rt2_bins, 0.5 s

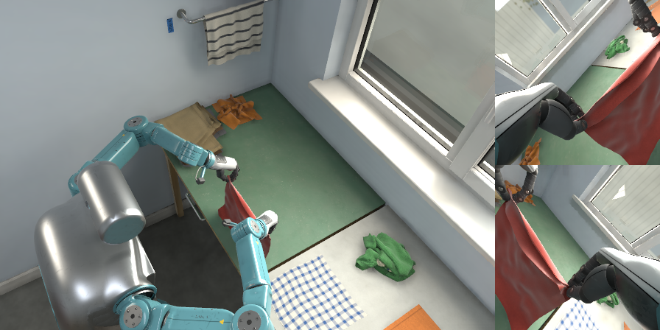R 555 -134 1016, 13 4 -99, 95 29 14, 0, tips 14 35 125, 21 48 125, 4 51 126. L 556 118 1017, 14 -3 -99, -97 20 -14, 0, tips 15 -39 123, 21 -54 125, 4 -55 124. Base. Camera 111 -658 2218, 35 52 -78, 85 -52 3

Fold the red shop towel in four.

0 152 128 102 126 133 128 255 128 128 128 128 128 128 128 128 128 152 128 102 130 134 128 255 128 128 128 128 128 128 128 128 128 128 128 128
